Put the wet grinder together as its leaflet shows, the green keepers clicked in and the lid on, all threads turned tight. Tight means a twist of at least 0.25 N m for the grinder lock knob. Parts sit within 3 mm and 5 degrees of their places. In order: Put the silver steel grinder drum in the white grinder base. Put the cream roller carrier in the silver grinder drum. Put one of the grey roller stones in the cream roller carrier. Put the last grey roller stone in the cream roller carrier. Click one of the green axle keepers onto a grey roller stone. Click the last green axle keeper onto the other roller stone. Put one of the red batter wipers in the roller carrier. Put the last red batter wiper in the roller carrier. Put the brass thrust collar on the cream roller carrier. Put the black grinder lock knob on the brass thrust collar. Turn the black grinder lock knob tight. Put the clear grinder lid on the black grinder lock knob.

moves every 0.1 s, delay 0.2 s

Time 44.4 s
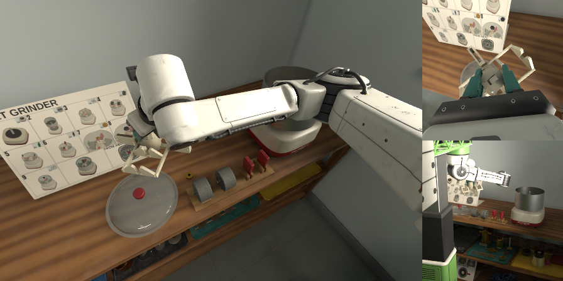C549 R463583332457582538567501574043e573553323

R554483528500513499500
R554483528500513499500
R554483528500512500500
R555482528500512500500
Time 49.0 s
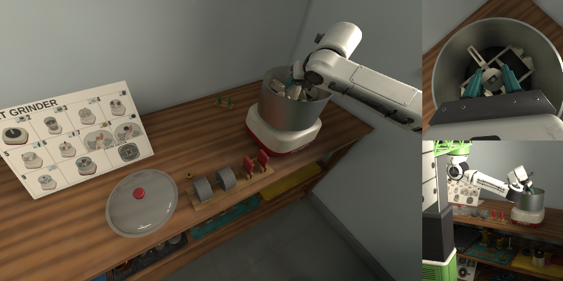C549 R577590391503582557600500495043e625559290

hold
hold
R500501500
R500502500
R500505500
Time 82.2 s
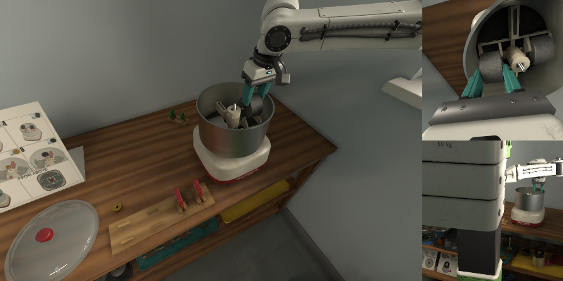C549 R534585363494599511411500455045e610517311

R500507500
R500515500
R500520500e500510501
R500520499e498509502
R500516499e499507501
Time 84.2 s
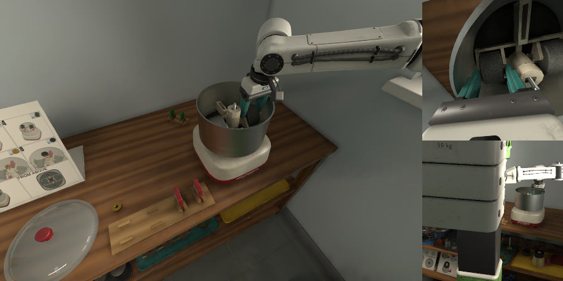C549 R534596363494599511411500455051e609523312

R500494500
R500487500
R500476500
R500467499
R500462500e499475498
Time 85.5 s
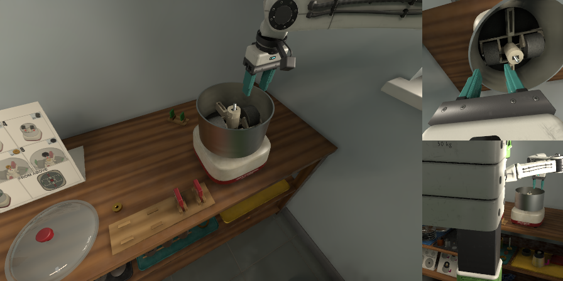C549 R534575363494599511411500455051e610512311

B501501500
B504504500
B509509500
B514514500
B519519500
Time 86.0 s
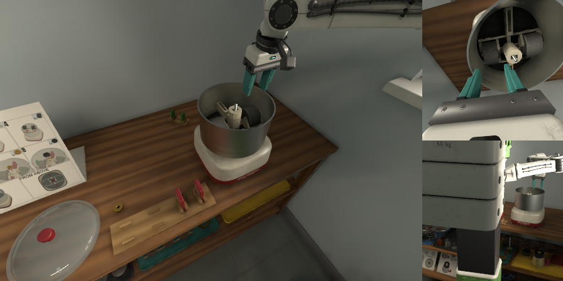C549 R534575363494599511411500455051e609512311

B523523500
B527527500
R500500500 B531531500
B534534500
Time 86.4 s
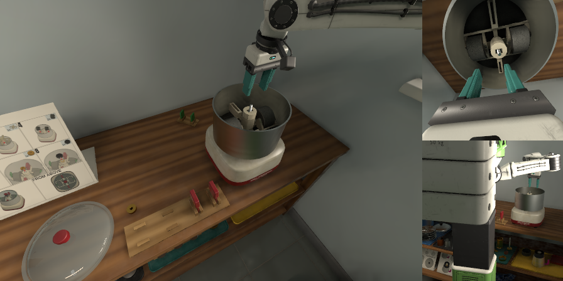C549 R534575363494599511411500455051e609512311

B536537500
B538539500
B539540500
B540540500
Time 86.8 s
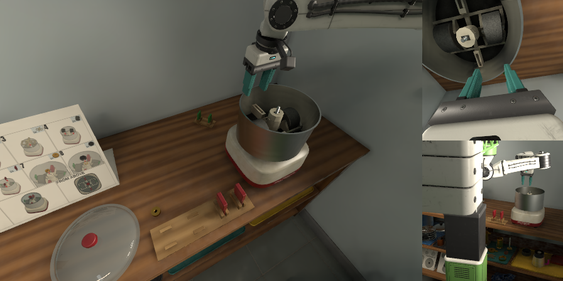C549 R534575363494599511411500455051e610512311

B540540500
B539539500
B538538500
B536536500
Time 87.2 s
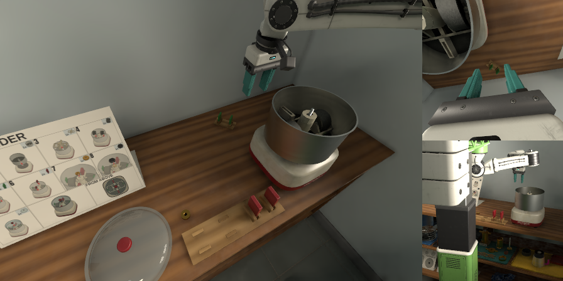C549 R534575363494599511411500455051e610512311

B533534500
B530530500
B527526500
B522523500
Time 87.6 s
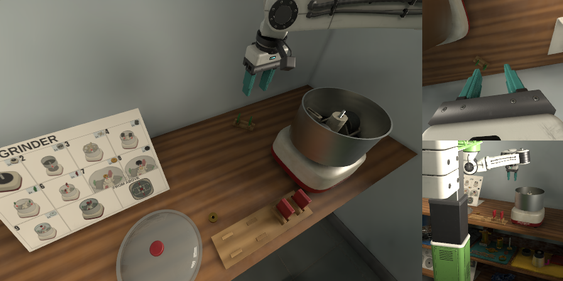C549 R534575363494599511411500455051e610512311

B518519500
B513513500
B508508500
hold
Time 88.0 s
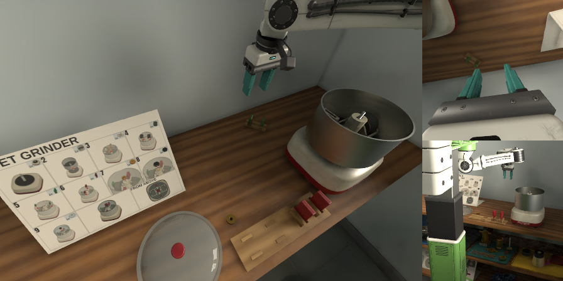C549 R534575363494599511411500455051e610512310

hold
hold
hold
hold
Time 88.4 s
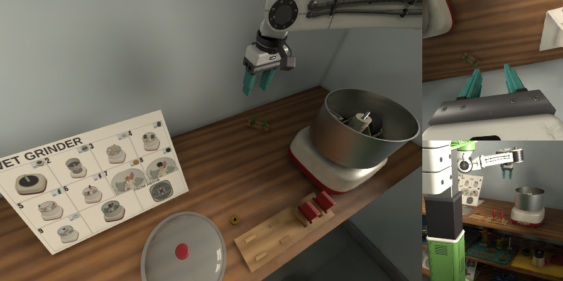C549 R534575363494599511411500455051e610512311

hold
R502505504500498500500
R504512509499495500500
R507523517498490499500
R510532524498486498500
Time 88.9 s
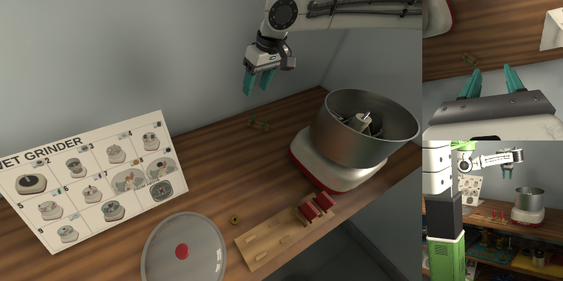C549 R534577365494599510412500453051e609514311

R513539529498484498500e490523509
R514541530498483498500e487524510
R514542531499483498500e484525511
R514542531499483498500
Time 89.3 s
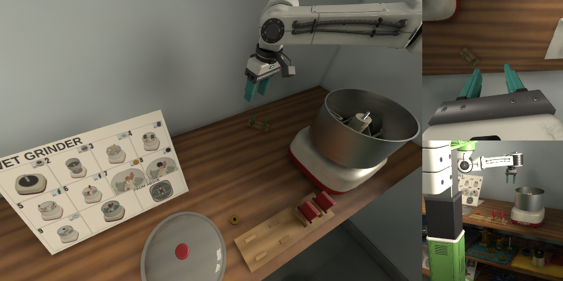C549 R539591375495600506423499436051e605523315

R514541532499483498500
R514541532499483498500
R514541531499483497500e468523513
R514539529499483497500
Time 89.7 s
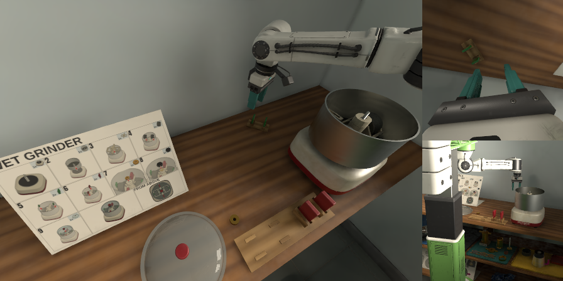C549 R544608388496600502441499419051e596535320

R510531525500486498500
R508523518501490498500
R505512511501495499500
R502505505
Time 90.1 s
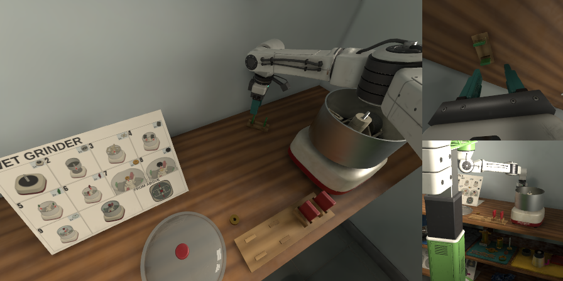C549 R549623399499600499460499408051e583543323

hold
R500500500
hold
R500499500500499500500
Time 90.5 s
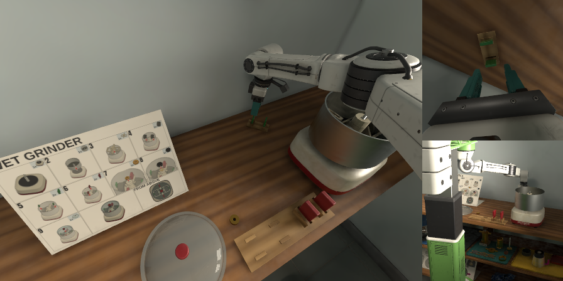C549 R550626401500600500463500407051e581544324

hold
hold
hold
hold
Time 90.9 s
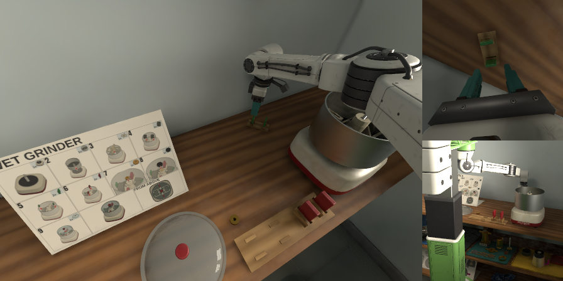C549 R550625401500600500463500407051e581544324

hold
R499500500
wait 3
R501503500
R502508500500501499500
R503516501
R503521501
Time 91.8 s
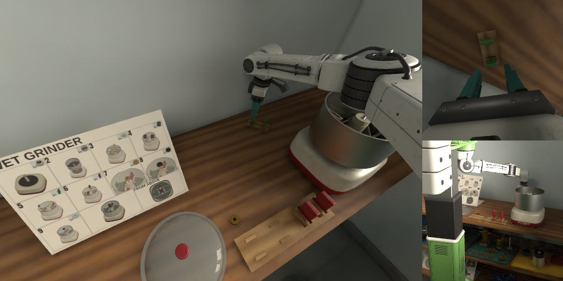C549 R550627401500600500463500407051e580545324

R503522501
R502519500
R500513500
R500508500
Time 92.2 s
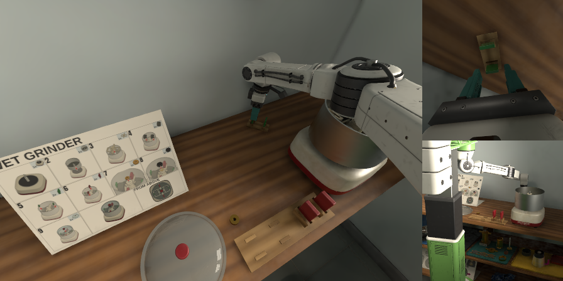C549 R551635402500600500462500407051e575551323

R500503500
hold
hold
R500499500500501500460
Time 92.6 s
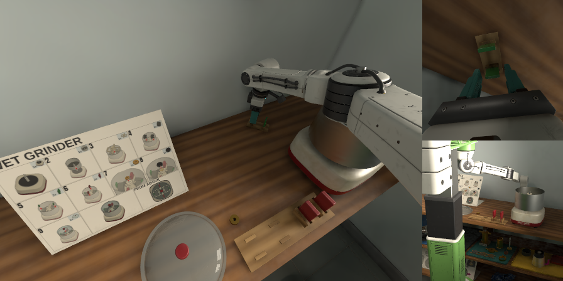C549 R551638402500600500463500407051e574552323

R500499500500501500460
R500500500500500500460
R500500500
hold
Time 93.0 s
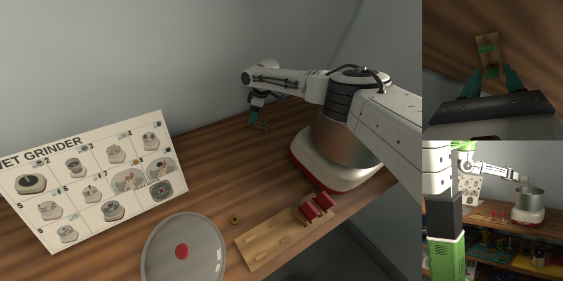C549 R551638402500600500462500408051e574552323

R500499500500500500460
R500499500500500500467
hold
hold
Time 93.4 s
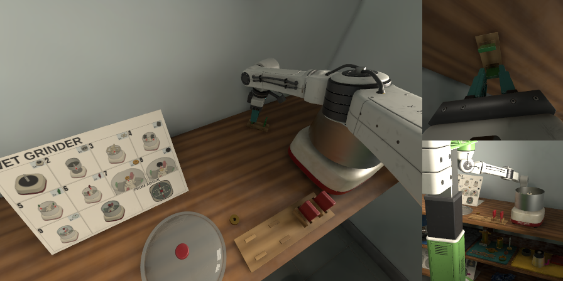C549 R551638402500600500462500407029e574552323

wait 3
R500495499e504493501
R500488499
R503476499500503500500
R506466497500506500500
R513458494500513500500
